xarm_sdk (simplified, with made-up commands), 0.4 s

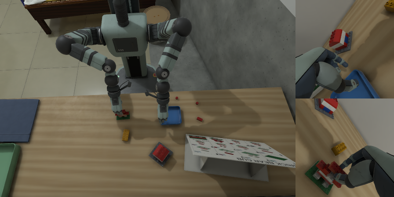R 535 -27 76, 4 0 -100, 100 7 4, 5, tips 12 26 104, 13 50 105, 5 37 57, -8 35 50. L 581 196 63, 5 0 -100, -100 0 -5, 21, tips 12 -15 104, 13 -62 105, 5 -36 62, -8 -34 55. Base. Camera 911 158 1037, -42 -3 -91, 2 100 -4
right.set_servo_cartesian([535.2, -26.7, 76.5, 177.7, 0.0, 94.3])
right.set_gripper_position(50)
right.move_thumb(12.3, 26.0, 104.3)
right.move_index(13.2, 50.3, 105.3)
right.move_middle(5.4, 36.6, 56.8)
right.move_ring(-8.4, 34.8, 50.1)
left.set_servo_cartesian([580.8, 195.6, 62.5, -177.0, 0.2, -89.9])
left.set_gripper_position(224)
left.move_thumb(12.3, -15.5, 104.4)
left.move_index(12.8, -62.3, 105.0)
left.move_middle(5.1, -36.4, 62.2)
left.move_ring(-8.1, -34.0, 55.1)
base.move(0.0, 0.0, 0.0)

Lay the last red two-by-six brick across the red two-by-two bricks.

right.set_servo_cartesian([535.3, -25.3, 74.8, 177.3, -0.1, 93.3])
right.set_gripper_position(0)
right.move_thumb(12.7, 32.4, 102.6)
right.move_index(13.8, 44.5, 104.1)
right.move_middle(5.3, 36.5, 56.6)
right.move_ring(-8.4, 34.8, 50.0)
left.set_servo_cartesian([580.8, 195.3, 62.7, -177.0, 0.3, -89.9])
left.move_index(12.5, -61.3, 104.9)
left.move_middle(5.3, -36.7, 61.5)
left.move_ring(-8.0, -33.9, 54.9)
base.move(0.2, -0.1, 0.0)
